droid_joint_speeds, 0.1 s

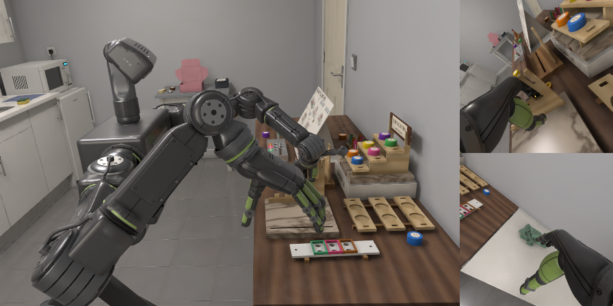R joints 84 82 -43 112 -93 96 -152, 402 -398 334, 0 1 -100, 100 0 0, 96, tips 15 -12 123, 21 106 124, 4 106 125, -13 107 122, -28 104 102. L joints 98 24 -115 80 79 -105 146, 529 244 82, -1 8 -100, 4 -100 -8, 36, tips 15 -21 124, 24 -72 126, 7 -73 125, -10 -40 65, -22 -39 58. Torso joints 379. Base. Camera 379 -964 671, -9 93 -35, 99 7 -7

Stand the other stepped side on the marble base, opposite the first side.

[0.00, 0.01, 0.00, 0.00, 0.00, 0.00, 0.00, 0.00, 0.000, 0.000, 0.000, 0.000, 0.000, 0.000, 0.000, 0.000, 0.000, 0.000, 0.000, 0.000, 0.000, 0.000, 0.000, 0.05, 0.02, 0.03, 0.03, 0.02, -0.05, -0.01, 0.61, 0.000, 0.000, 0.000, 0.000, 0.000, 0.000, 0.000, 0.000, 0.000, 0.001, 0.002, 0.010, 0.000, 0.000, 0.000, 0.000, 0.000, 0.000, 0.00]
